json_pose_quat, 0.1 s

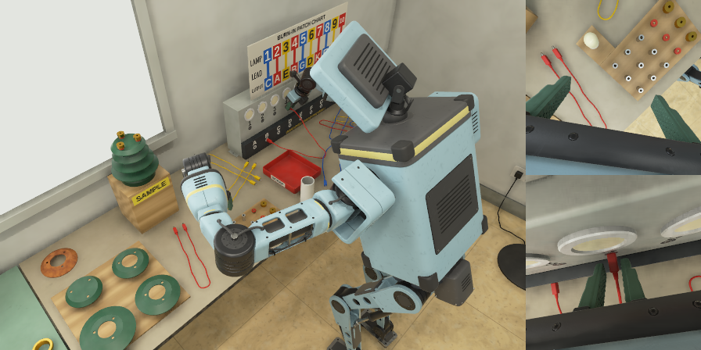R 728 -215 149, 50 2 -86, 4 -100 0, 22. L 440 434 207, 12 -20 -97, -85 -53 1, 110. Base. Camera -359 894 1163, 56 -48 -68, -67 -74 -3
{"right": {"position": [0.728, -0.215, 0.149], "rotation": [0.006, -0.965, -0.017, -0.260], "gripper": 0.022}, "left": {"position": [0.440, 0.434, 0.207], "rotation": [0.062, 0.870, -0.478, 0.101], "gripper": 0.110}, "base": [0.000, 0.000, 0.000]}

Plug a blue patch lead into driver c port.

{"right": {"position": [0.699, -0.214, 0.169], "rotation": [0.007, -0.965, -0.035, -0.258]}}
